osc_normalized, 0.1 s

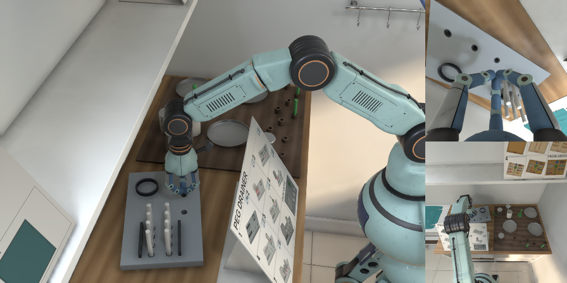R 602 115 117, 1 -1 -100, -23 97 -1, 1, tips 0 -10 145, 7 3 145, -6 3 145. Base. Camera 328 1128 1148, 14 -76 -64, -99 -17 -2

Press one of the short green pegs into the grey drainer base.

[0.003, 0.006, -0.003, 0.000, 0.000, 0.000, 1.00, 0.000, 0.000, 0.000, 0.000, 0.000, 0.000, 0.000, 0.000, 0.000, 0.000, 0.000, 0.000]
